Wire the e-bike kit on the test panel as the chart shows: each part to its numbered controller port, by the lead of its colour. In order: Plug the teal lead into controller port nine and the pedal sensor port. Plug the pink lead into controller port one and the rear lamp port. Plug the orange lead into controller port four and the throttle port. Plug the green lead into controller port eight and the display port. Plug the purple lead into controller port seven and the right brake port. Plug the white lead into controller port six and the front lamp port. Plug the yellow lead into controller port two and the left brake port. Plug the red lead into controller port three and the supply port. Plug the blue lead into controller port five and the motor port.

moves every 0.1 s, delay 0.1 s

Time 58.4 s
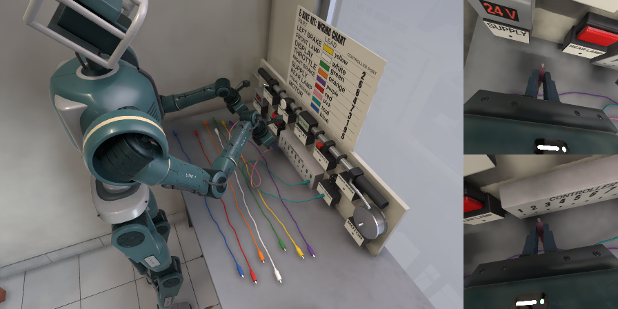C544 R546712477553582521537500407012e484676400 L520708524553582522538500407011e419685510

R496504513
R496504515500500499500
R497505514
R499507512
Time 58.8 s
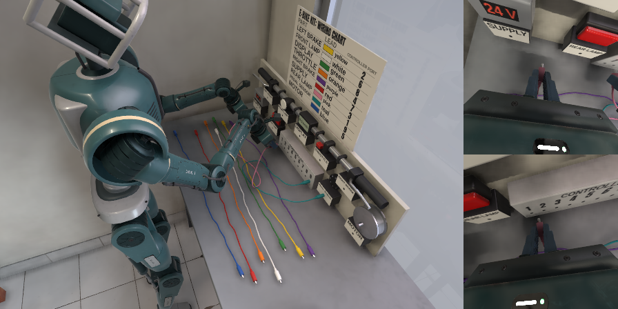C544 R545714482553582521537500407012e484675404 L520708524553582522538500407011e419685510

R501508509
R503507506
R505506503
R505503502
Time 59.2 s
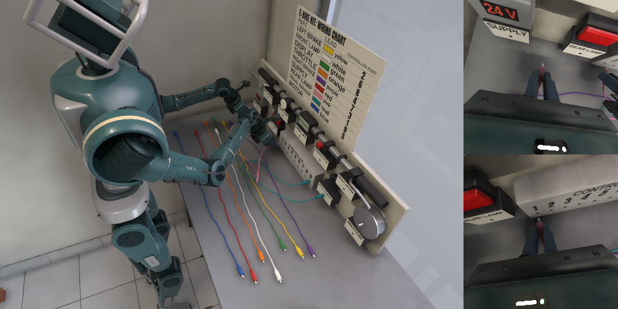C544 R546717486554582521537500407012e483673408 L520708524553582522538500407011e419685510

R504500502
R504499502
R505500502
R505500502
